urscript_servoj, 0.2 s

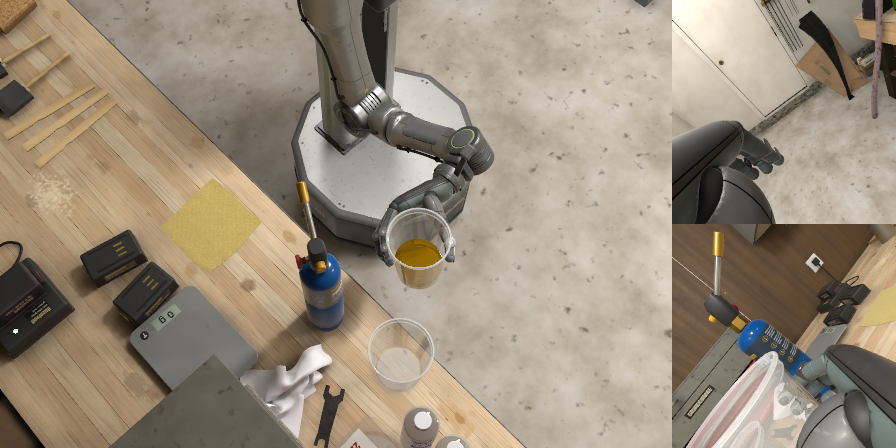R joints 9 -1 115 98 90 -35, 532 -480 168, 70 -71 -11, -71 -70 -6, 93, tips 18 -13 145, 25 99 149, 5 98 150, -15 98 145, -33 101 130. L joints 22 136 124 119 -54 37, 446 408 525, 0 0 -100, -100 0 0, 114, tips 18 13 147, 25 -124 148, 5 -124 149, -15 -125 145, -33 -123 122. Torso joints 825. Camera 873 -933 1549, -32 26 -91, 69 73 -3
servoj([0.1574, -0.0114, 2.0133, 1.7097, 1.5647, -0.6162]) # right
rq_move(47) # right
set_thumb([0.018, -0.013, 0.145]) # right
set_index([0.025, 0.099, 0.149]) # right
set_middle([0.005, 0.098, 0.150]) # right
set_ring([-0.015, 0.098, 0.145]) # right
set_little([-0.033, 0.101, 0.130]) # right
servoj([0.3785, 2.3673, 2.1597, 2.0722, -0.9347, 0.6432]) # left
rq_move(0) # left
set_thumb([0.018, 0.013, 0.147]) # left
set_index([0.025, -0.124, 0.148]) # left
set_middle([0.005, -0.124, 0.149]) # left
set_ring([-0.015, -0.125, 0.145]) # left
set_little([-0.033, -0.123, 0.122]) # left
set_torso([0.825])

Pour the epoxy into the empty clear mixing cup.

servoj([0.2885, 0.0354, 1.8686, 1.7723, 1.5862, -0.5570]) # right
rq_move(80) # right
set_thumb([0.018, -0.009, 0.146]) # right
set_index([0.025, 0.091, 0.148]) # right
set_middle([0.005, 0.094, 0.149]) # right
set_ring([-0.015, 0.097, 0.145]) # right
set_little([-0.033, 0.102, 0.130]) # right
servoj([0.3801, 2.3656, 2.1601, 2.0717, -0.9368, 0.6438]) # left
